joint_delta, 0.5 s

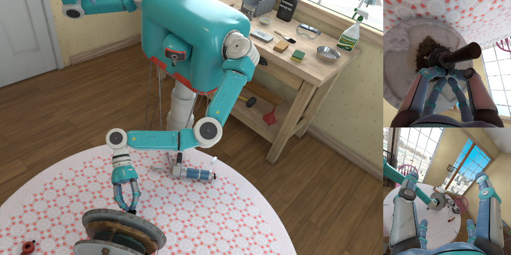R joints 54 51 5 124 102 -62 111, 380 -144 630, 31 95 -7, 91 -32 -27, 126, tips 0 -73 123, 72 0 123, 0 72 123, -72 0 123. L joints 51 28 -51 71 -3 -103 44, 598 362 165, 38 78 -49, -87 13 -47, 9, tips 0 12 122, 13 0 122, 0 -11 121, -11 0 121. Torso joints 504. Camera 856 741 986, -56 -43 -70, -70 70 13

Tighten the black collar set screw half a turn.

L462560508606522558461499t500498499i499500500m500499501r499500501
